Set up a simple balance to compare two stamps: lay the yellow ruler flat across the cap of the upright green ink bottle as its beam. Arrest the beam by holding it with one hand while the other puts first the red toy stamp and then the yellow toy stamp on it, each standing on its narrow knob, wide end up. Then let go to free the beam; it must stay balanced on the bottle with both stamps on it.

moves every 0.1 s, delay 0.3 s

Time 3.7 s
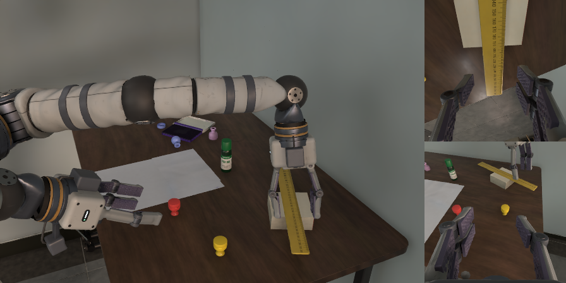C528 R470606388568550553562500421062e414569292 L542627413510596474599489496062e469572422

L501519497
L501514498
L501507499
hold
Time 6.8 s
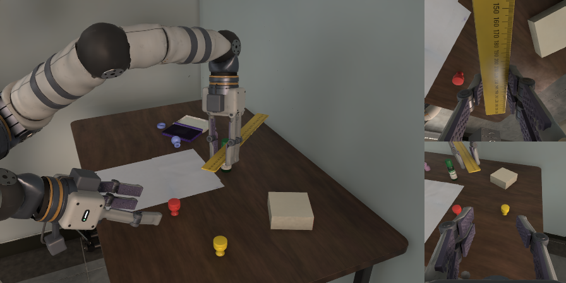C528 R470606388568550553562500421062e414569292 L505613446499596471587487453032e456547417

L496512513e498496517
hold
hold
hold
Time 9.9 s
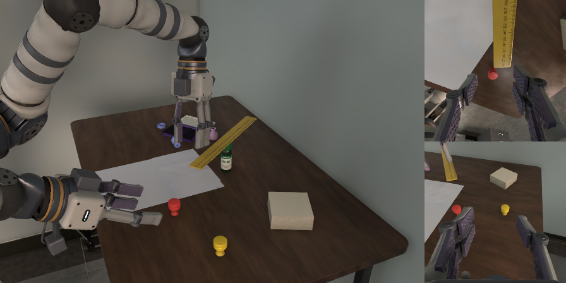C528 R470606388568550553562500421062e414569292 L485608452495597476587492451053e442530422

L501542485e511514490
L502529492502500500500e508504502
L500516497e504500505
Le501499503
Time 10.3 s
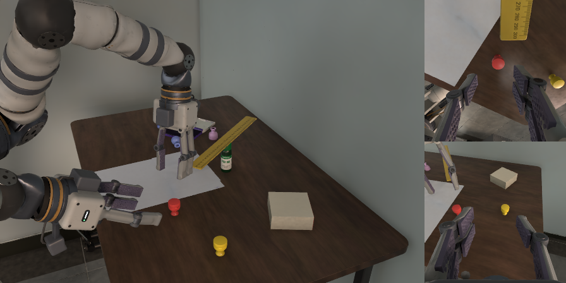C528 R470607388568550553562500421062e414569292 L478621439492598483587499451053e439534408

hold
hold
L500508499
L499517498
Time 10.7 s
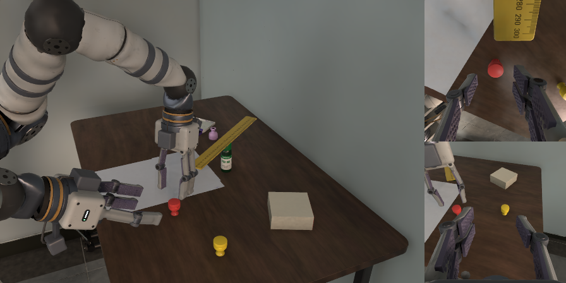C528 R470606388568550553562500421062e414569292 L478629437491598485587500451053e441535408

L499522498e509504507
L499521498e509501512
R500500500 L499518498
L499513499
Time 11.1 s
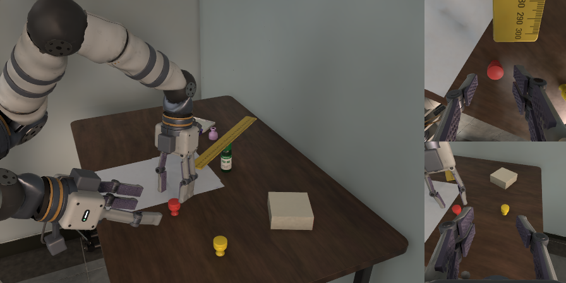C528 R470606388568550553562500421062e414569292 L478632436492598485587500450052e442536409

L499508500
L500502500
hold
L501499500500500500471
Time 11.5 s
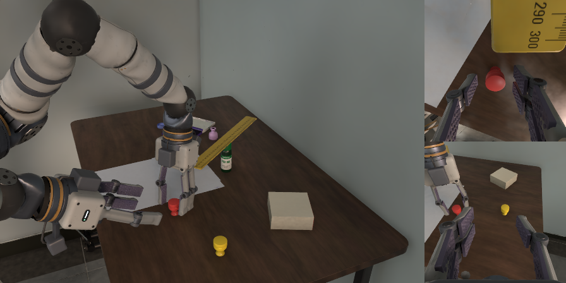C528 R470606388568550553562500421062e414569292 L478639436491598485587500451053e445537412

L500500500
hold
hold
hold
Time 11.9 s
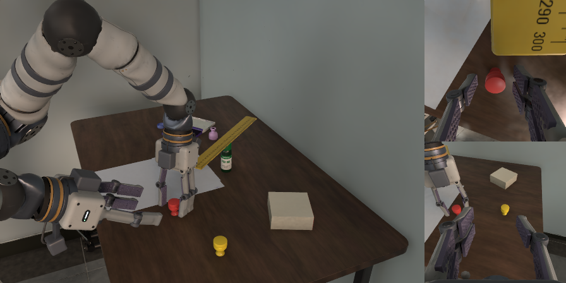C528 R470606388568550553562500421062e414569292 L478640436492598485587500451053e446537412

hold
hold
hold
L500487500500500500496
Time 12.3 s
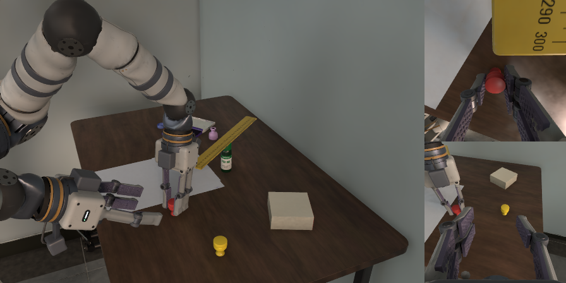C528 R470606388568550553562500421062e414569292 L478640436491598485587500451026e446537412

R501500502 L500472500
R503501512501498499500 L500458500500498500500e478486493
R507502524502496497500 L501452501500496501500e477487493
R511503537504493496500 L506450508500494501500e483490497
R513504546506490494500 L511454517500493501500e495495504
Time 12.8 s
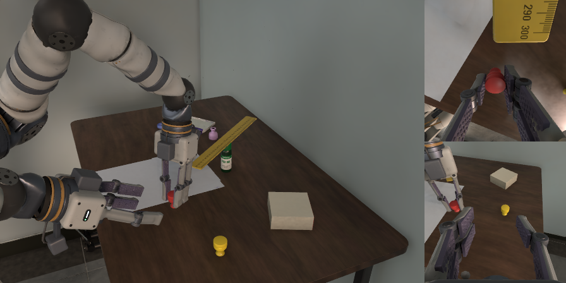C528 R470606389568550553562500421062e414569293 L478633436492599485587499451026e442534412

R515504551507488493500 L520467529499492501500e511500516
R515504551507487493500 L527482538499492501500e523504528
R515504552508486493500 L531492545500492500500e529508536
R514504552508487493500 L531497546501492500500e529511537
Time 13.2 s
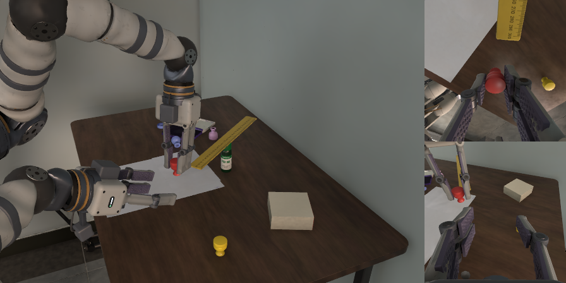C528 R475608404564543564570500429062e421574301 L481613440493599484591500458026e435530410

R514504550508488494500 L531500546501492499500e528514538
R513504547507490495500 L529502544500493499500e525516537
R511504539505493497500 L522507534500495499500
R508502530504496498500 L515511522
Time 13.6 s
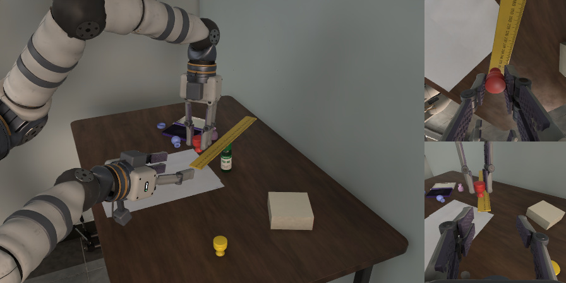C528 R481609426554530578582500443062e428584315 L493609458494598483595501469026e446533424

R505501516502498499500 L508509510
L503504504
hold
hold
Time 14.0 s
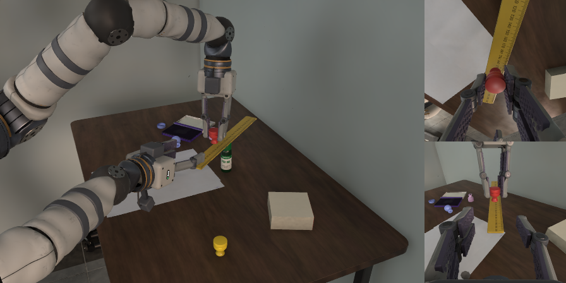C528 R485611441548523585587500451062e431589329 L501612470495598483597500474026e454539436

R500500500
R502505503
R505513509
R508520514
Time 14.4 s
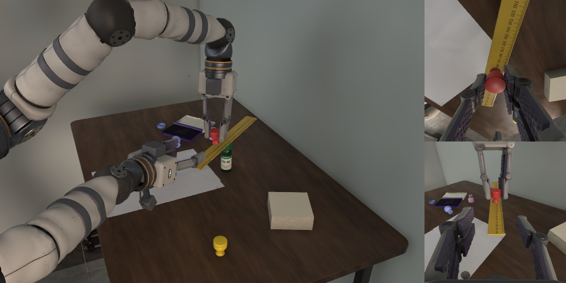C528 R485611441548523585587500451062e431589331 L502613470496598483597500474026e455540437

R509523516
R508521515
R506517512
R504512508
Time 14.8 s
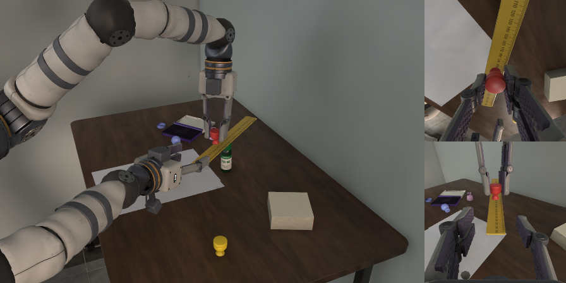C528 R488617445548523585587500451062e431593335 L502613470496598483597500474026e455540437

hold
hold
hold
R500500500500500500467
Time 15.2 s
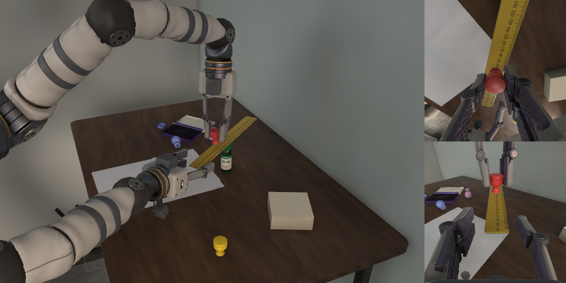C528 R490623449548523585587500451062e430598342 L502613470496598483597500474026e455540437

hold
hold
hold
hold
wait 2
